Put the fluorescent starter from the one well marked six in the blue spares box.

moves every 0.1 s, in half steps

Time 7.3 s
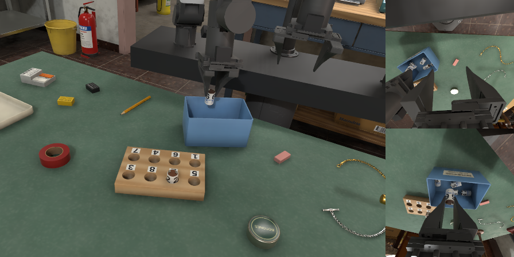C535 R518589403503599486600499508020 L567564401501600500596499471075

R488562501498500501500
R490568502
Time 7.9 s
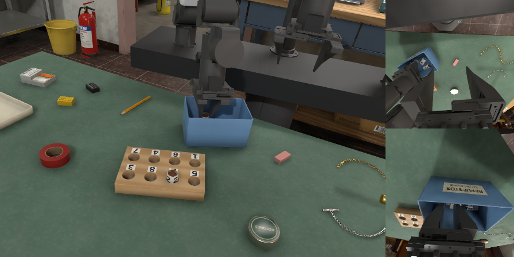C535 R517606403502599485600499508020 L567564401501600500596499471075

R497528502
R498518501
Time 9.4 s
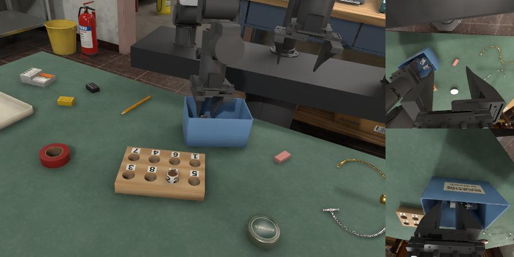C535 R517601404502599486600499508030 L567564401501600500596499471075

R497400495
R493392500
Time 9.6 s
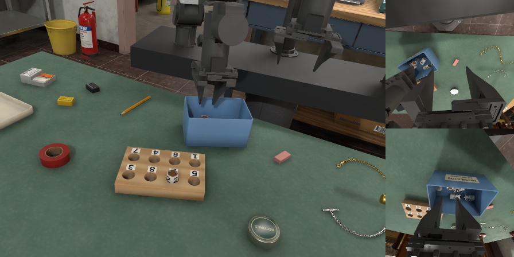C535 R517591403502599485600499508030 L567564401501600500596499471075

R480394507
R462404512
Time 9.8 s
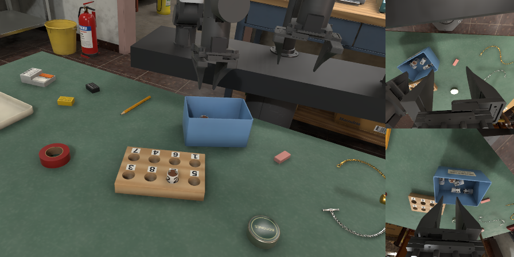C535 R515582404502599485600499508030 L567564401501600500596499471075

R453422516
R453440516
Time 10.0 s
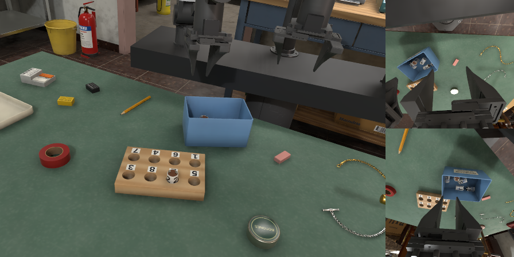C535 R510575405502599485600499508030 L567564401501600500596499471075

R462456515
R472470510
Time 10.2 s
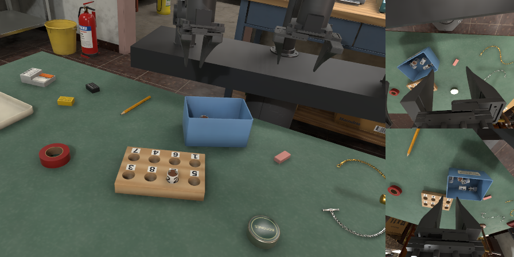C535 R507572407502599486600499508030 L567564401501600500596499471075

R485482503
R493490500
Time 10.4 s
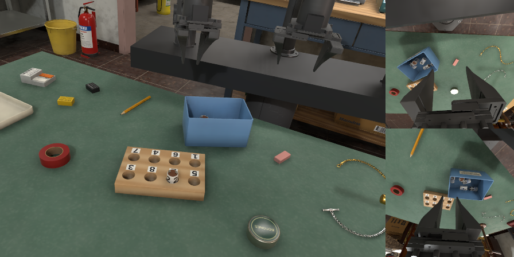C535 R505571407502599486600499508030 L567564401501600500596499471075

hold
hold
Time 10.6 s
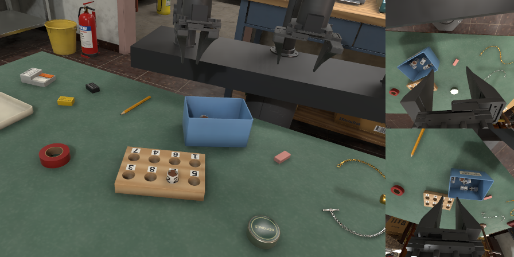C535 R505571407502599486600499508030 L567564401501600500596499471075

hold
hold
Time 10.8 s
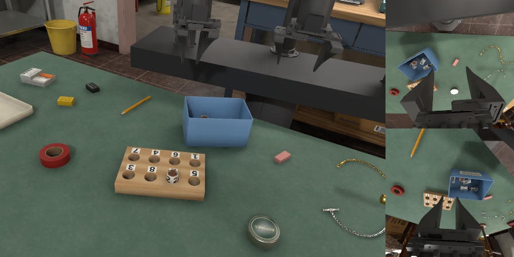C535 R505571407502599486600499508030 L567564401501600500596499471075

hold
hold
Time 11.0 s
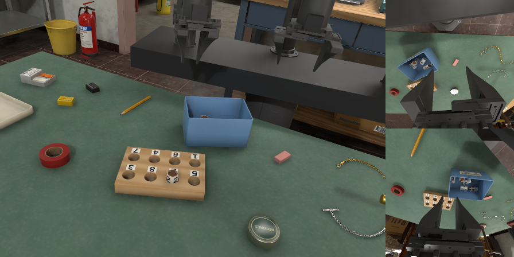C535 R505571407502599486600499508030 L567564401501600500596499471075

hold
hold
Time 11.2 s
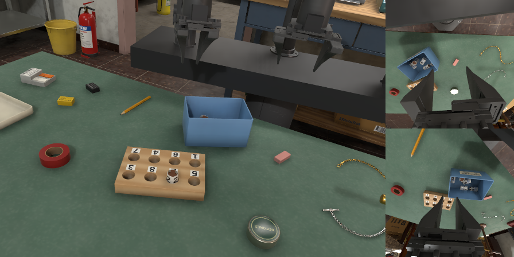C535 R505571407502599486600499508030 L567564401501600500596499471075

done
